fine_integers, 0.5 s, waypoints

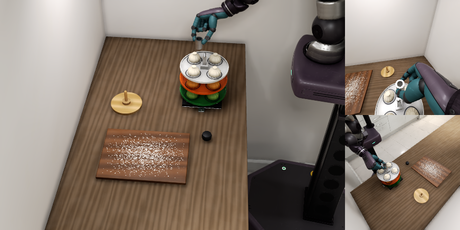R 494 38 253, 20 58 -79, 95 -32 1, 12, tips 15 28 124, 16 64 125, 7 45 63, -10 43 56, -22 42 51. Base. Camera 235 1464 1309, 17 -69 -71, -97 -24 0
49442,3813,25333,-21567,-15591,-7452,1160,1522,2770,12417,1555,6385,12541,673,4474,6264,-996,4303,5582,-2194,4172,5054,0,0,0

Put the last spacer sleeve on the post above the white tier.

46767,4607,24946,-20897,-16168,-7213,0,1600,3825,12153,1713,5262,12215,673,4477,6257,-1008,4326,5574,-2141,4131,5081,-11,23,-2
